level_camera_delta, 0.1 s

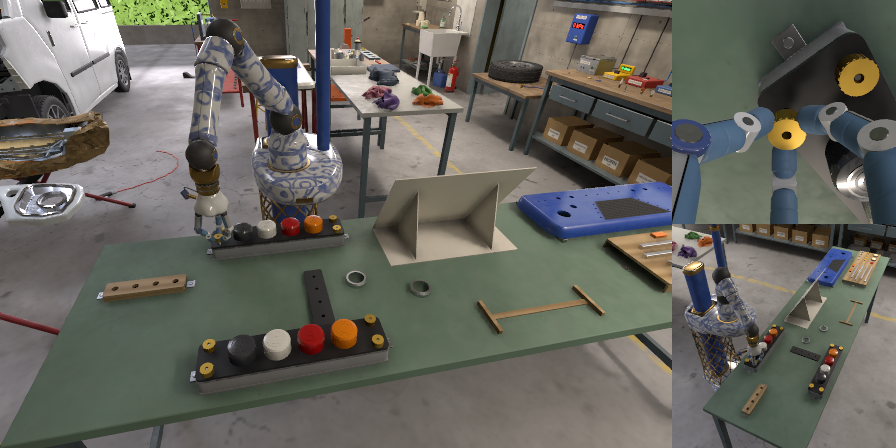R -334 621 837, -1 100 0, 81 1 58, 19, tips 0 -16 146, 16 9 146, -15 9 146. Base. Camera 700, 1 57 82, 100 -1 0

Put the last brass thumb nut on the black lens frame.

R500505500500500500485t500508496i488492493m511496495 B500500500
